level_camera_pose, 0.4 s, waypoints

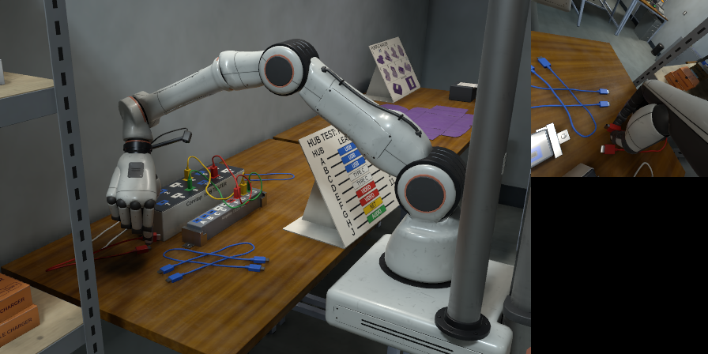R -271 618 1229, -2 100 9, 6 9 -99, 1, tips 18 46 177, 24 73 176, 9 63 90, -14 60 80, -31 59 72. Base. Camera 1560, 0 36 93, 100 -1 0
R432654557498600509506509401001t500500500i500500500m500500500r500500500l500500500 B500500500

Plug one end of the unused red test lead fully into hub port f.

R453646571493600506460503408000t503517495i502487494m500501499l501500500
